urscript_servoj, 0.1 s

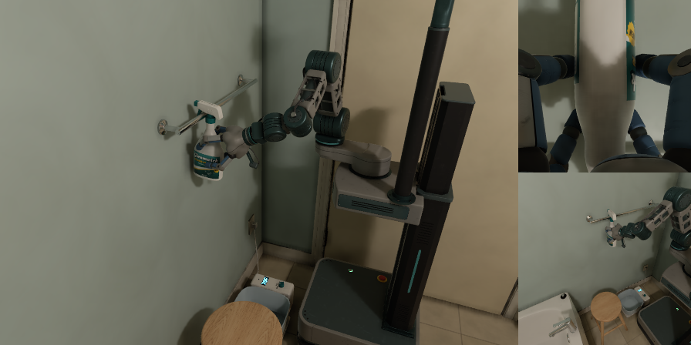R joints 7 -88 23 113 64 12 2, 573 300 1046, 89 1 -46, 32 71 63, 72, tips 0 -48 156, 49 0 157, 0 43 157, -42 0 157. Torso joints 580. Camera 5 1286 1589, 32 -81 -49, -93 -36 0
servoj([0.1166, -1.5331, 0.4071, 1.9699, 1.1133, 0.2165, 0.0373])
rq_move(141)
set_thumb([0.000, -0.048, 0.156])
set_index([0.049, 0.000, 0.157])
set_middle([0.000, 0.043, 0.157])
set_ring([-0.042, 0.000, 0.157])
set_torso([0.580])

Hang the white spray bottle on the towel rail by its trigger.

servoj([0.1178, -1.5344, 0.4187, 1.9753, 1.1172, 0.2039, 0.0477])
rq_move(140)
set_thumb([0.000, -0.050, 0.156])
set_index([0.051, 0.000, 0.157])
set_middle([0.000, 0.045, 0.157])
set_ring([-0.044, 0.000, 0.157])
